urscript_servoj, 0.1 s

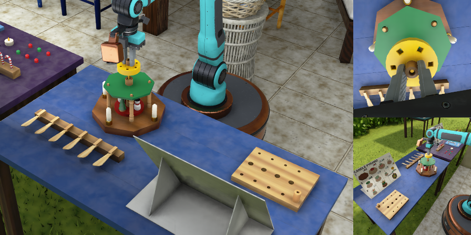R joints 0 4 89 0 87 -6, 701 1 240, 0 0 -100, -10 99 0, 19. Camera 1942 958 1230, -67 -40 -62, -54 84 5
servoj([-0.0008, 0.0718, 1.5507, 0.0011, 1.5184, -0.1022])
rq_move(211)

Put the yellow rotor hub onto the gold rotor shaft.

servoj([0.0001, 0.0723, 1.5522, 0.0011, 1.5173, -0.1031])
rq_move(185)
